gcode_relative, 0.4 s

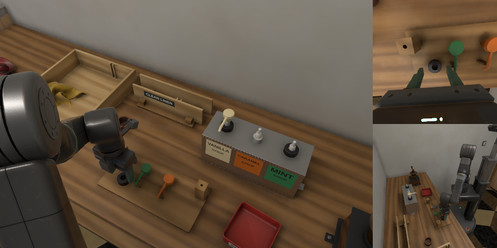R 345 394 54, 0 0 -100, 32 -95 0, 58. Camera 184 -73 805, 44 48 -76, 73 -68 -1

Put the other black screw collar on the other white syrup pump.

G91 G1 X1.4 Y0.0 Z-14.9
